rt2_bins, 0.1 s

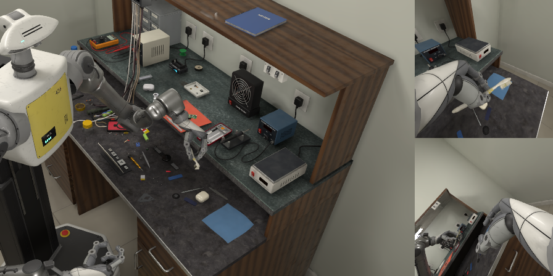R 452 -255 250, 0 100 0, 100 0 0, 14, tips 16 29 122, 18 72 123, 6 47 80, -11 44 72. L 560 213 252, 11 -46 -88, -91 -40 10, 6, tips 17 -39 134, 25 -61 136, 6 -60 135, -12 -59 130. Base. Camera 866 -952 1341, -17 75 -63, 95 29 9

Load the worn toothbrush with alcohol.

0 128 128 128 128 128 128 221 128 128 128 128 128 128 128 128 128 128 128 128 124 148 127 130 129 132 255 128 128 128 128 128 128 128 128 128 128 128 128 128 128 128
